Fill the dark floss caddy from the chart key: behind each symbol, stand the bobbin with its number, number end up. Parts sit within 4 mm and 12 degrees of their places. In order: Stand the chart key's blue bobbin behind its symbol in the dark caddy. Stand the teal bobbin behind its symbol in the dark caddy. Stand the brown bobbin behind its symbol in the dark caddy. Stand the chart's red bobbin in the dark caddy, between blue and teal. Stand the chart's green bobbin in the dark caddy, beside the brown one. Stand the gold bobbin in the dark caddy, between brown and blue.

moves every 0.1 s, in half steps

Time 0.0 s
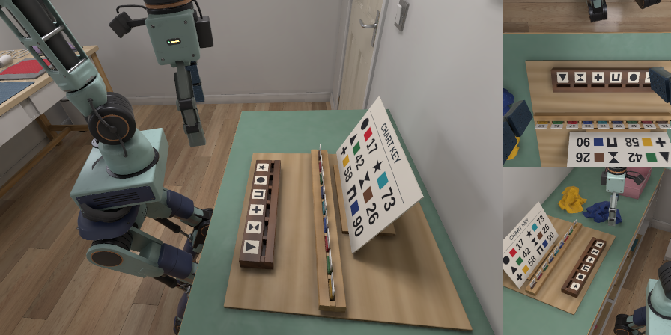C541 R472571360499600500485500599138e391504393

R500500500500500500460
R508506502500494500460
R519514506500486500460
R543528511500474500460
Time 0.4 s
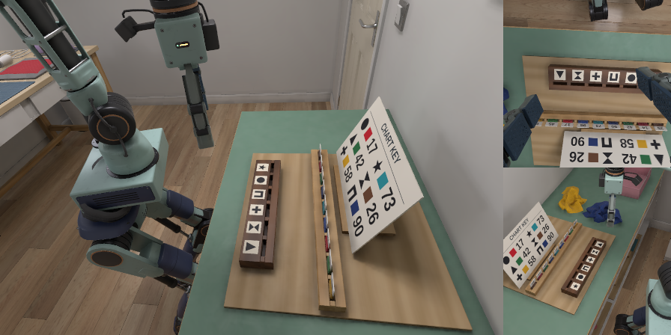C541 R475573361499600500478499598110e393503394

R566544518500462500460
R581554523498456499460
R585558524498454499460
R587562525499454497460
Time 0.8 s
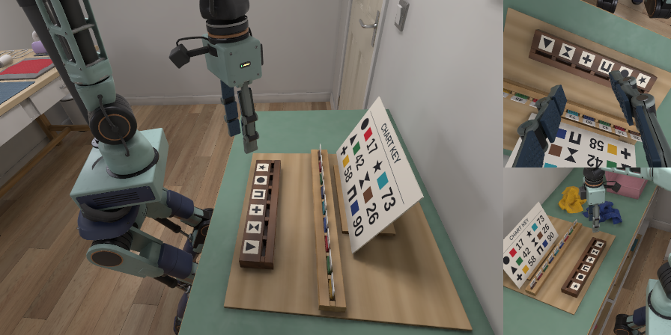C541 R490584365498600500451499587059e412503402

R589564523499454497469
R589564523499452497500
R587566525501452498500
R585568524501454498500
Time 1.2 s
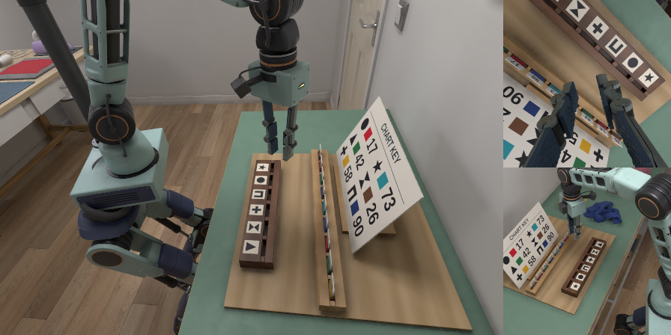C541 R509598371499600500423499564028e434508411

R583568522499454497500
R583570524499454497500
R579574522501454498500
R571576520501456498500
